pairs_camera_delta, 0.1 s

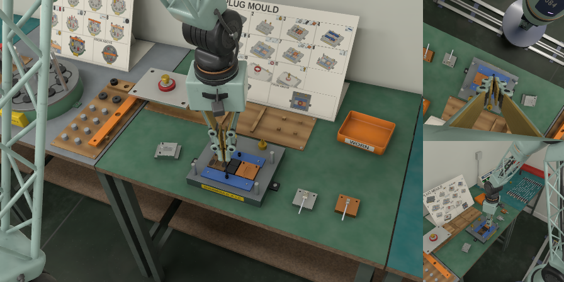R 32 24 1032, 9 69 72, -98 -5 17, 3. Base. Camera 1672, -9 -69 -72

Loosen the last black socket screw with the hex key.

position x=+2 y=+0 z=+0 rotation rx=+2.0 ry=+15.0 rz=+15.5 grip=-3 | base forward=+0 left=+0 turn_left=+0.0
